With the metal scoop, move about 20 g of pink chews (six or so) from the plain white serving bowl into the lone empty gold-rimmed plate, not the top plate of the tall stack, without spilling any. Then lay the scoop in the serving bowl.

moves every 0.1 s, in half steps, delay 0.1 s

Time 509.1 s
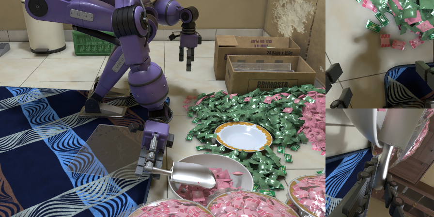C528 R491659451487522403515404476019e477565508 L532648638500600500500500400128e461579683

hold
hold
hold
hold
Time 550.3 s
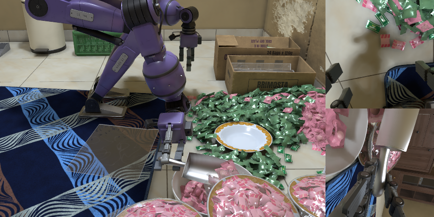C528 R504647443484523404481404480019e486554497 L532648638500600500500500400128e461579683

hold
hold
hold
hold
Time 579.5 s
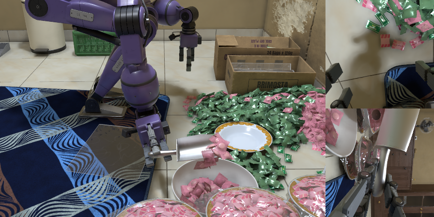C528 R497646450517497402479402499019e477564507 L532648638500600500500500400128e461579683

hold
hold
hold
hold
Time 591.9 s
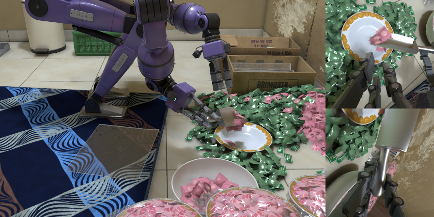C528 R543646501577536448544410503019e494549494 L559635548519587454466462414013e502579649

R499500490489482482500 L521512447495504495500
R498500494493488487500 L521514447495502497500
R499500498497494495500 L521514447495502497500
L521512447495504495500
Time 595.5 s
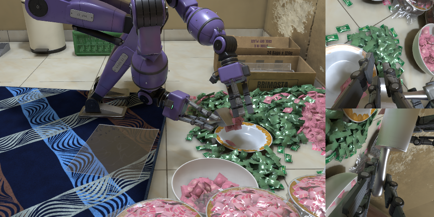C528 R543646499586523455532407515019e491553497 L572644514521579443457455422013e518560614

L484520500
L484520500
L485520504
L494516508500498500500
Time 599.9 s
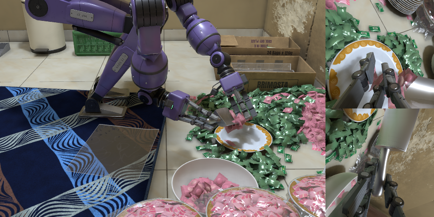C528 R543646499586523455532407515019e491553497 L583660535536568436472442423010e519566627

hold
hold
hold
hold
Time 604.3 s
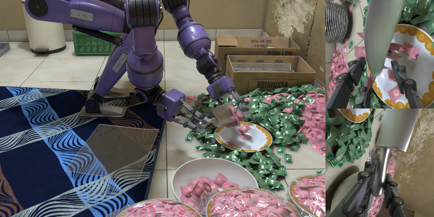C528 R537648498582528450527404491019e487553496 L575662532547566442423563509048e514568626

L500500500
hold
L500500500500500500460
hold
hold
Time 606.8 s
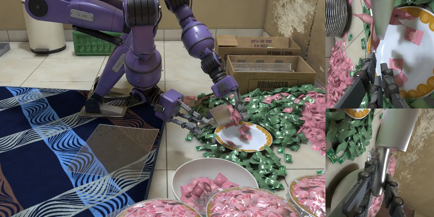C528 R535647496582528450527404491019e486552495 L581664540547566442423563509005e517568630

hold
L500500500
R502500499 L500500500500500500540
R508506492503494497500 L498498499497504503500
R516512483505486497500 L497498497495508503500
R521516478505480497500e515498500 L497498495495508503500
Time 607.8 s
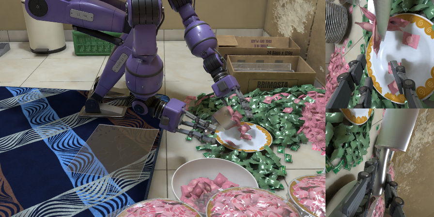C528 R541652491591526467524403490019e488553496 L579664539540565435421560511045e521567631

R520510489506488498500 L494498493495508505500
R511506493504494499500 L497496495495508503500
R502502499502498499500 L494496491495508503500
L488494487495508505500
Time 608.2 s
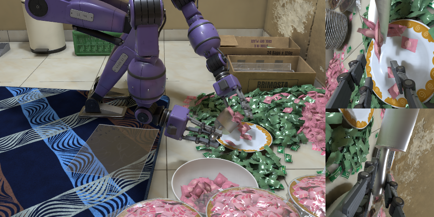C528 R545654488594526477524404489019e489554498 L578663538534563430420558513045e524565630

L487490483
L487488481
L484488479
L484488479500502500500
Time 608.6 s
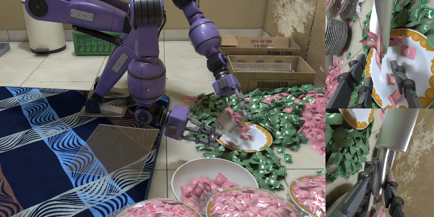C528 R545654488594526477524404489019e489554498 L576661534530562427419556515045e525564630

L487490481
L493492487
hold
hold
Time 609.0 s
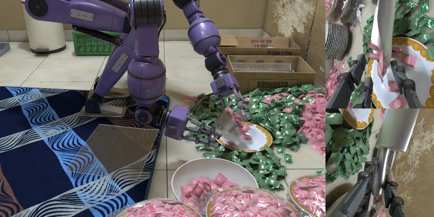C528 R545654488594526477524404489019e489554498 L573659530529562427419556515045e525564630

L498500501498500501460
L500500500500500500460
L500500500500500500460
hold
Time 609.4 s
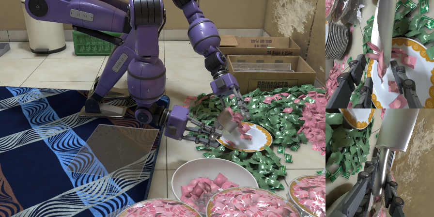C528 R545654488594526477524404489019e489554498 L573659530529562427419556515045e525564630

hold
L500500500500500500461
hold
hold
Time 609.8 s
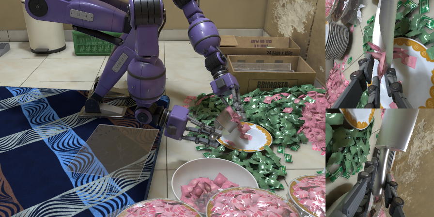C528 R545655488594526477525404489019e489554498 L573659530529562427419556515005e525564630

R501498498 L499504502
R501498496 L502506506
R498498494 L503506510
L505506511
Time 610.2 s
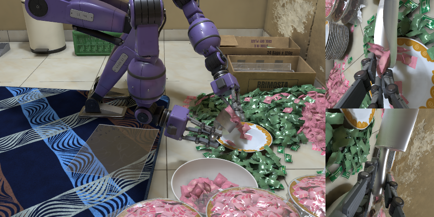C528 R545654488594526478525404490019e489554497 L574659530529561427419556515000e525564630

R498496494 L507508513
L510508514
R497498495 L508508514
R497498495 L507504511
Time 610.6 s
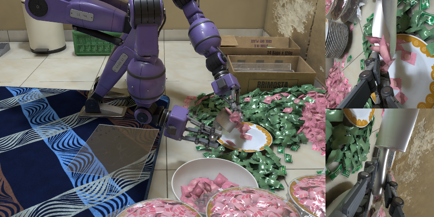C528 R545654487594526477525404490019e489554497 L575660533529562427419556515000e525564630

L506504509
R497498497 L509504510
R497498497 L506504509
R497498497 L506504509
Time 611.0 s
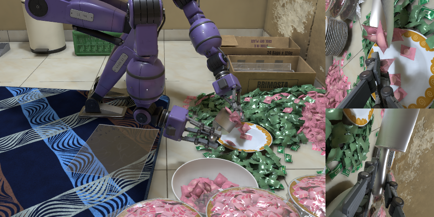C528 R544654486594526477524404489019e489553497 L576661535529562427419556515000e525564630

R497498497 L506504509
L503504505
hold
R500500500
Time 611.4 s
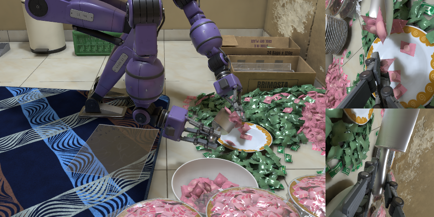C528 R543653485594526477524404489019e488553497 L578662537529562427419556515000e525564630

hold
hold
hold
hold
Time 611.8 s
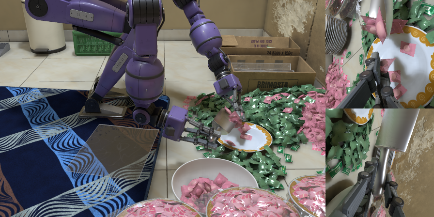C528 R543654485594526477524404489019e488553497 L577662537529562427419556515000e525564630

hold
hold
hold
hold
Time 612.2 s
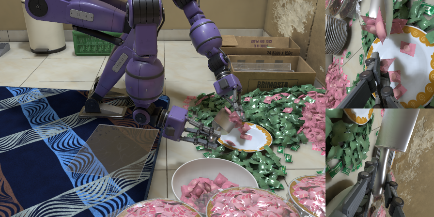C528 R543654485594526477524404489019e488553497 L577662537529562427419556515000e525564630

hold
hold
hold
hold
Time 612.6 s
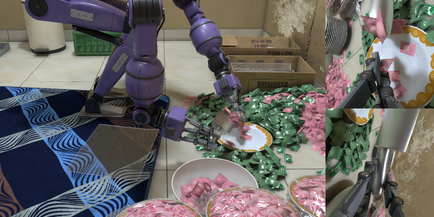C528 R543654485594526477524404489019e488553497 L577662537529562427419556515000e525564630

hold
hold
hold
hold
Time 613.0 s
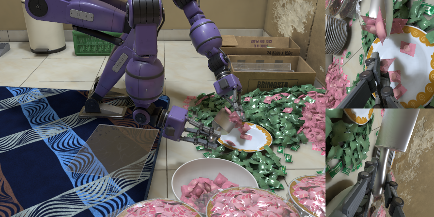C528 R543654485594526477524404489019e488553497 L577662537529562427419556515000e525564630

hold
hold
hold
hold
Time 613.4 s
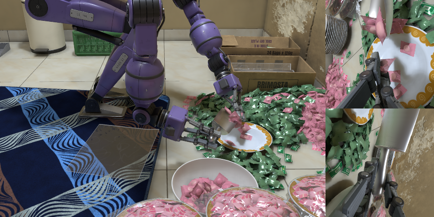C528 R543654485594526477524404489019e488553497 L577662537529562427419556515000e525564630

R499498498 L502504506
R497496495 L501508510
R496494493 L502510514
R497494495 L501508512
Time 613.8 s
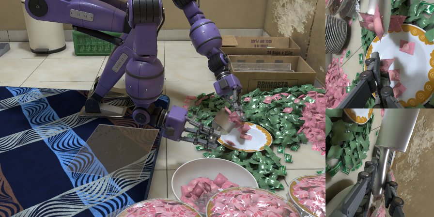C528 R543653485594526477524404489019e488553496 L577663538529562427419556515000e525564630

R497496497 L503506510
L502504506500500500540
R499498498 L501502502500500500540
L500500500500500500540
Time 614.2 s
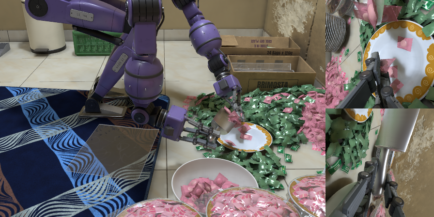C528 R543652484594526477524404489019e488552496 L578665540529562427419556515000e524564630

L502500499500500500540
L502500501500500500540
L500500500500500500524
hold
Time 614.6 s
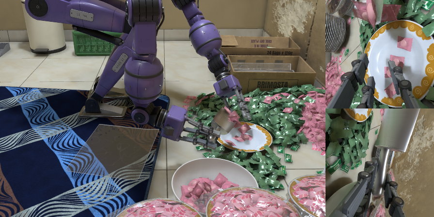C528 R543652484594526477524404489019e488552495 L578665540529562427419556515046e524564629

hold
hold
hold
hold
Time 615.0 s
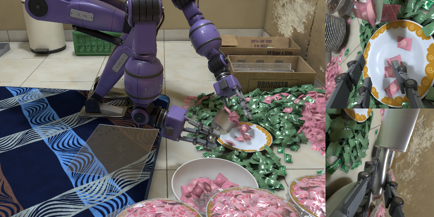C528 R543652484594526477524404489019e488552495 L578665540529562427419556515050e524564629

hold
hold
hold
hold
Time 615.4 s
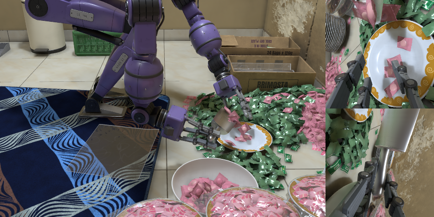C528 R543652484594526477524404489019e488552495 L578665540529562427419556515050e524564629

hold
hold
hold
hold
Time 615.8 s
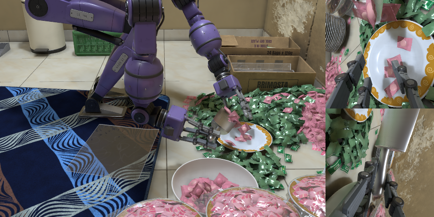C528 R543652484594526477524404489019e488552495 L578665540529562427419556515050e524564629

hold
hold
hold
hold
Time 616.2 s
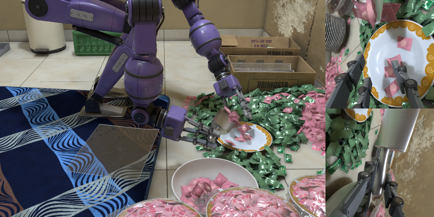C528 R543652484594526477524404489019e488552495 L578665540529562427419556515050e524564629

hold
hold
hold
hold
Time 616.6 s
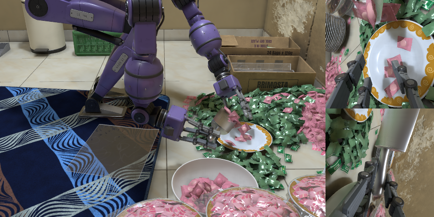C528 R543652484594526477524404489019e488552495 L578665540529562427419556515050e524564629

hold
hold
R504502509504504507500 L498490509503504495500
R509504520506510515500 L495480520506508490500
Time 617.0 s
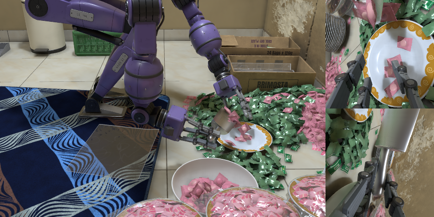C528 R543652484594526477524404489019e488552495 L578665540529562427419556515050e524564629

R516504529508516523500 L493478527505510488500
R515506535509516527500 L491476523505512488500
R516506539511516528500 L492478525505512488500
R515506535514518529500 L492478525503512489500
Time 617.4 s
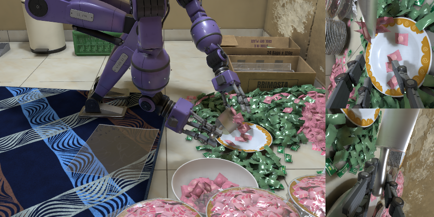C528 R545653490585542469538409481019e492545491 L576660545529563428425562523050e531565646

R512504530514518529500e535464485 L490478525503512489500
R506502523516516529500 L492476525505512488500
R503502518516514529500 L492476525505510488500
R502500516518514528500 L494476524503510487500
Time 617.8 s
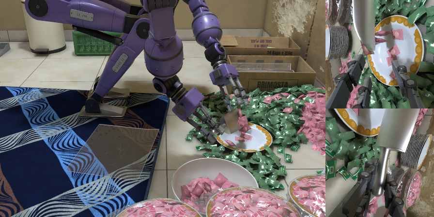C528 R547655496569563464554422467019e499538487 L574655550528563428433567532050e536563657

R499500513518516530500 L492478525503512487500
R497500511518516530500 L492476525503512487500
R497500511518514528500 L493478522503510489500
R494498510520516528500 L494482518504508491500
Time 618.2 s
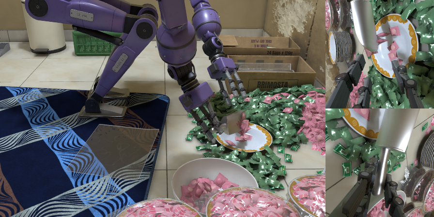C528 R547655499548581466565441452019e505529485 L573650556529562427443572539050e539561666

R494500508520516528500 L496490509
R496500507520516528500 L499496504
R496500507521518525500
R496500507521518525500
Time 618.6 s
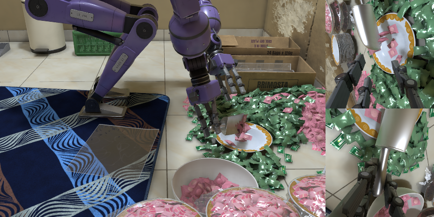C528 R546655502525593474569464437019e511522484 L572647558529562427448574542050e540559670

R493502506523518525500
R493504506524518523500e515488502
R493504506524518521500e504498501
R493504506524518521500e498504501
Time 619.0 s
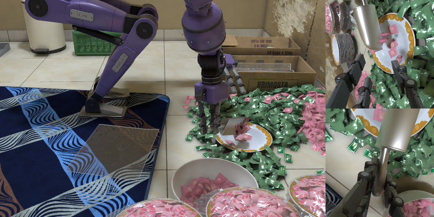C528 R545655503505599489564488424019e516518485 L572647558529562427447574542050e540559670

R496504507526518520500e499510502
R493504506528518520500
R493504506528518520500
R494506508529518517500
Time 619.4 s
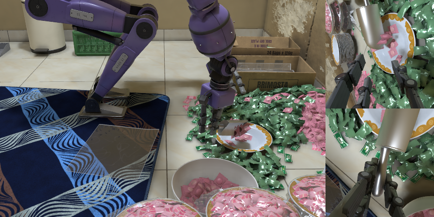C528 R543656504488599508554513417019e516520485 L572647558529562427447574542050e540559670

R494506510529518515500
R492504510529518515500
R494504510529518515500
R494504510529518515500
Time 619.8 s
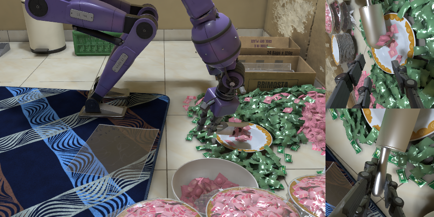C528 R542657506478593531539537416019e513528487 L572647558529562427447574542050e540559670

R494504510529518515500
R496504509526516514500
R496504507519512510500
R497502505514508507500
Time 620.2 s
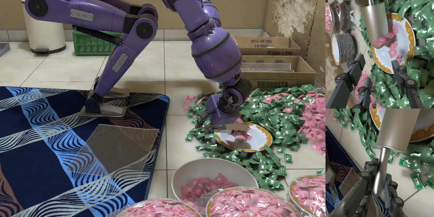C528 R541658508474581553522559422019e512540494 L572647558529562427447574542050e540559670

hold
hold
hold
hold
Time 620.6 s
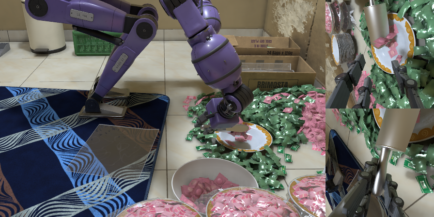C528 R541659509473576559517564425019e513544498 L572647558529562427447574542050e540559670

hold
hold
hold
hold
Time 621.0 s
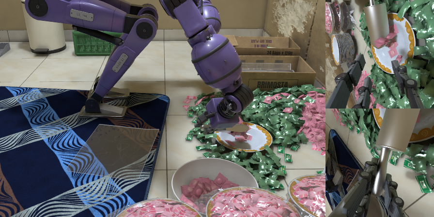C528 R541659509473576559518564425019e513544497 L572647558529562427447574542050e540559670

hold
hold
hold
hold
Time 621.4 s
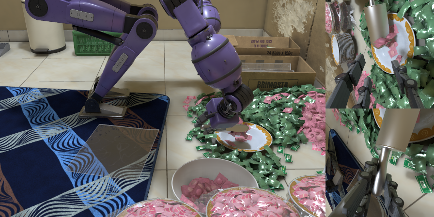C528 R541659509473576559518564425019e513544497 L572647558529562427447574542050e540559670

hold
hold
hold
hold
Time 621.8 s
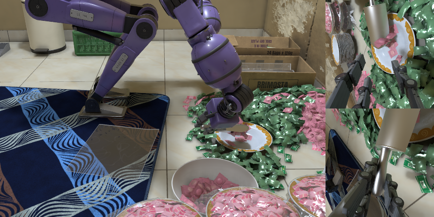C528 R541659509473576559518564425019e513544497 L572647558529562427447574542050e540559670

hold
hold
hold
hold
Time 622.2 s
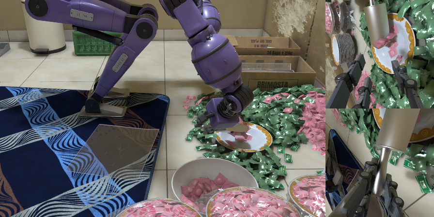C528 R541659509473576559518564425019e513544497 L572647558529562427447574542050e540559670

hold
hold
hold
hold
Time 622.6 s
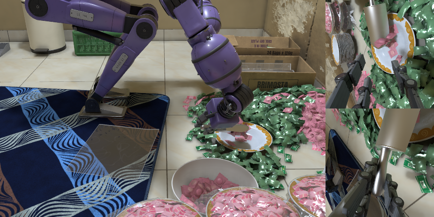C528 R541659509473576559518564425019e513544497 L572647558529562427447574542050e540559670

hold
hold
hold
hold
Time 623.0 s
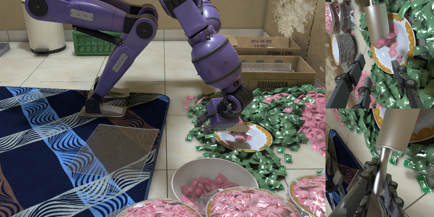C528 R541659509473576559518564425019e513544497 L572647558529562427447574542050e540559670

hold
hold
hold
hold
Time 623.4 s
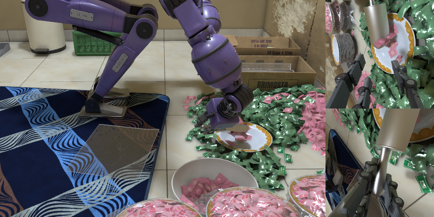C528 R541659509473576559518564425019e513544497 L572647558529562427447574542050e540559670

hold
hold
hold
hold
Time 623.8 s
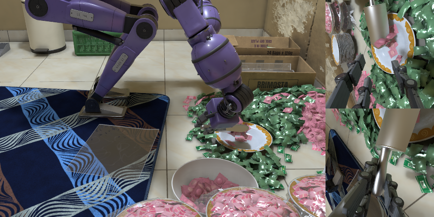C528 R541659509473576559518564425019e513544497 L572647558529562427447574542050e540559670

hold
hold
hold
hold
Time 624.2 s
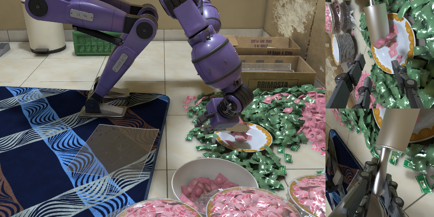C528 R541659509473576559518564425019e513544497 L572647558529562427447574542050e540559670

hold
hold
hold
hold
